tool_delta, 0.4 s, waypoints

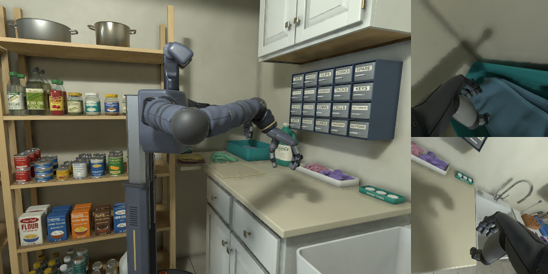R 274 203 801, 0 100 0, 99 0 -12, 40, tips 15 19 124, 21 74 125, 4 75 125, -13 75 122, -28 77 109. L 346 247 1789, 0 100 0, -27 0 -96, 50, tips 15 -14 124, 21 -79 126, 4 -80 125, -12 -80 122, -28 -83 109. Base. Camera 1286, 0 13 99, 100 -1 0

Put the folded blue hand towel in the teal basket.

R500500500t500500500l500500500 L541568562500500466501t500500500i500500500m500500500r500500500l500500500 B500500500
